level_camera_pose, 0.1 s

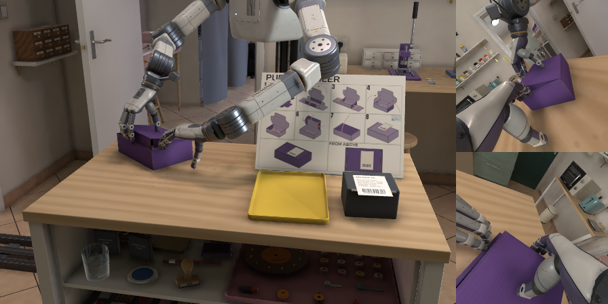R -270 453 1418, 7 100 1, -76 6 -65, 78, tips 15 -4 124, 21 90 126, 4 89 125, -12 94 122, -28 95 107. L -147 490 1322, -41 89 21, 79 46 -40, 90, tips 15 5 124, 21 -102 125, 4 -98 126, -13 -99 121, -27 -98 106. Base. Camera 541, 0 34 94, 100 1 0
R433613604507600501424506435078t500500500i500500500m500500500r500500500l500500500 L463623581459589521579546460090t500500500i500500500m500500500r500500500l500500500 B500500500

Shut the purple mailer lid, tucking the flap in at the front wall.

R428614601498600494424495435076t500505501i500502499m500503500 L464626581463591519581542458075t500501501i500524502l500499499
